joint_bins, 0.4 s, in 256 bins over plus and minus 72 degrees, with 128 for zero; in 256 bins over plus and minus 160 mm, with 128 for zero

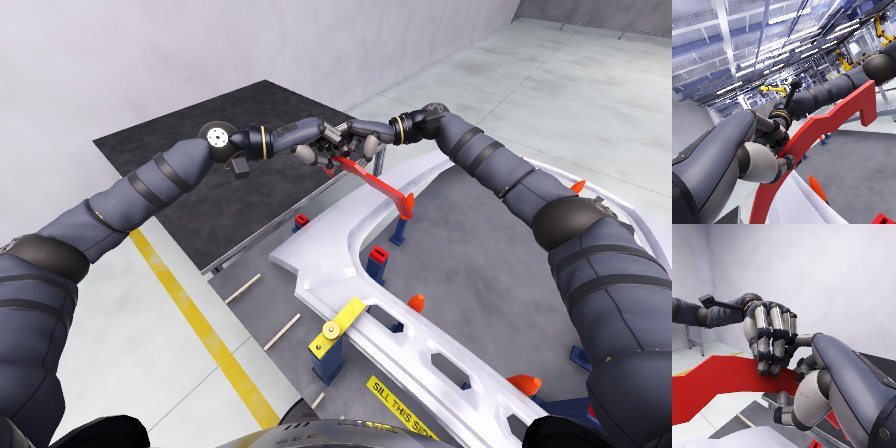R joints 73 27 -67 65 142 -66 -40, 575 -2 431, -43 62 -66, 39 78 49, 17, tips 11 24 109, 25 67 109, 7 45 63, -10 43 56, -22 42 51. L joints 64 41 -60 99 119 -33 -36, 551 -5 454, 8 -70 -71, -31 66 -68, 3, tips 16 -42 123, 23 -63 125, 6 -58 125, -10 -40 62, -21 -39 54. Torso joints 772. Base. Head 0 50. Camera 128 0 759, 64 0 -77, 0 -100 0

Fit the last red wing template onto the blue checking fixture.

128 128 128 128 128 128 128 7 128 128 129 128 127 127 128 128 128 128 128 128 128 128 128 128 128 128 128 128 128 128 0 127 128 129 128 128 128 128 128 128 128 127 126 128 127 126 128 128 128 128 128 128
